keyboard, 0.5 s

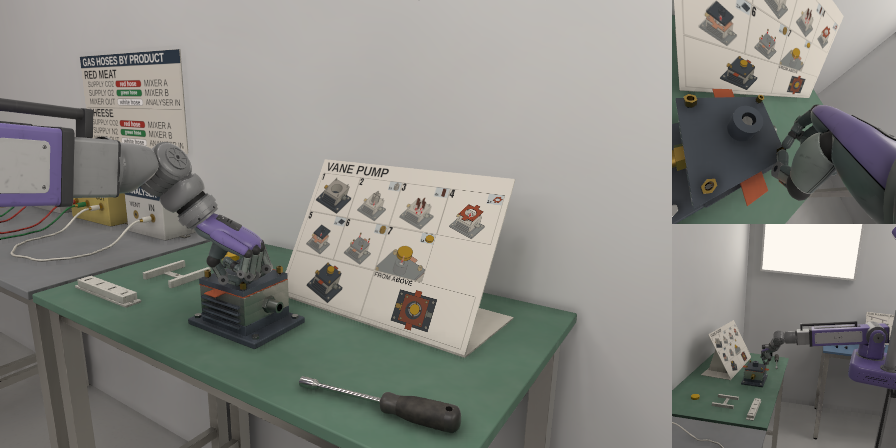R -157 321 830, -1 100 1, 100 1 0, 0, tips 19 38 105, 20 56 103, 7 32 71, -8 29 65, -17 31 57. Base. Camera 1235, 0 25 97, 100 1 0

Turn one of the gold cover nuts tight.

> a2 w2 i3 e63 j2 index 0 0 2 middle 0 1 -1 ring 0 0 -1 little -1 0 0
